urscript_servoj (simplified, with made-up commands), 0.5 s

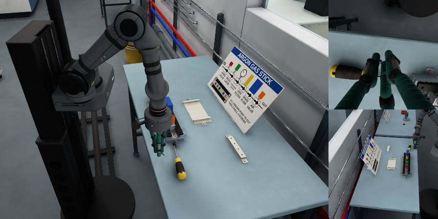R joints 78 -72 39 132 -5 10 -70, 373 -183 54, 0 -1 -100, -90 44 -1, 13. Torso joints 813. Base. Camera 403 -980 846, -1 81 -59, 100 1 0
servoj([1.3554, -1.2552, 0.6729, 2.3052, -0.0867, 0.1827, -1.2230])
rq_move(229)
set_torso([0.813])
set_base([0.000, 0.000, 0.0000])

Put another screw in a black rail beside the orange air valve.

servoj([1.3572, -1.2545, 0.6722, 2.3063, -0.0828, 0.1816, -1.2288])
rq_move(234)
set_base([0.005, -0.021, 0.0000])
